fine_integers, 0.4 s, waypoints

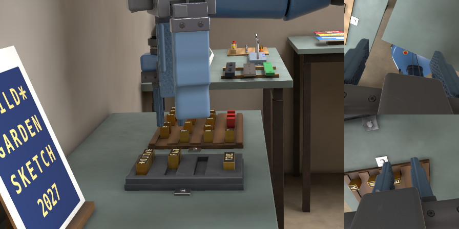R 495 -242 886, 0 0 -100, 97 -25 0, 28. L 550 265 1028, 0 0 -100, 0 -100 0, 94. Base. Camera 630 780 1125, -13 -97 -22, -99 14 -5
49463,-24207,88642,-24821,-19206,-43,2789,54999,26477,102826,31412,0,-5,9400,0,0,0

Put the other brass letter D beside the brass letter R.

47496,-39676,88342,-24898,-19096,-40,2789,54989,26478,102828,31416,0,-4,9400,5,6,1
